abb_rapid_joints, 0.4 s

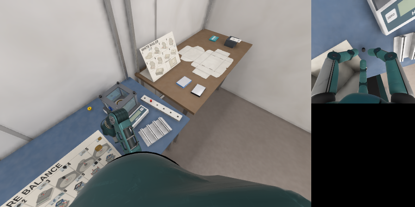R joints -9 9 119 32 -101 141, 420 110 101, -2 0 -100, -48 -88 1, 28, tips 0 -23 152, 19 11 152, -19 11 152. Torso joints 746. Base. Camera 100 -22 781, 56 -18 -81, -30 -95 0
MoveAbsJ [-8.7,9.0,119.1,31.7,-100.6,141.3], vmax, fine, tool0;
g_MoveTo 28.0;
Set_thumb [0.0,-22.6,152.3];
Set_index [19.2,11.1,152.3];
Set_middle [-19.2,11.1,152.4];
Set_torso [745.6];
Set_base [0.0,0.0,0.0];

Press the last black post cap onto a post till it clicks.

MoveAbsJ [-9.7,-0.8,117.3,29.3,-88.4,137.1], vmax, fine, tool0;
g_MoveTo 28.6;
Set_thumb [0.0,-22.7,152.3];
Set_index [19.0,11.5,152.2];
Set_middle [-19.0,11.3,152.5];
Set_base [0.3,0.0,0.0];
